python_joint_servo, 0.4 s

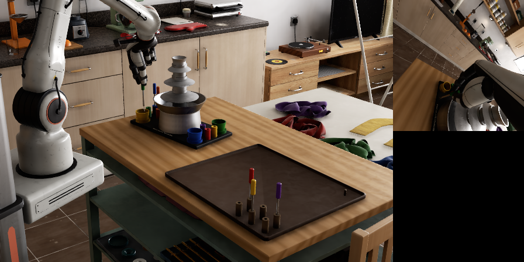R joints -2 14 107 37 43 -103, 660 123 1091, 18 -6 -98, 55 83 5, 2, tips 22 55 176, 33 78 178, 8 78 177, -15 61 79, -31 59 72. Torso joints 595. Base. Camera -938 -1165 1703, 78 51 -37, 55 -84 0
arm.servo_j([-0.028, 0.242, 1.860, 0.639, 0.744, -1.790])
arm.gripper.move(0.002)
arm.move_thumb(0.022, 0.055, 0.176)
arm.move_index(0.033, 0.078, 0.178)
arm.move_middle(0.008, 0.078, 0.177)
arm.move_ring(-0.015, 0.061, 0.079)
arm.move_little(-0.031, 0.059, 0.072)
torso.move(0.595)
base.move(0.000, 0.000, 0.000)

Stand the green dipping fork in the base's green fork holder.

arm.servo_j([-0.109, 0.476, 1.536, 0.567, 0.792, -1.689])
arm.gripper.move(0.000)
arm.move_thumb(0.022, 0.063, 0.173)
arm.move_index(0.033, 0.074, 0.177)
arm.move_middle(0.008, 0.074, 0.175)
arm.move_little(-0.030, 0.059, 0.073)
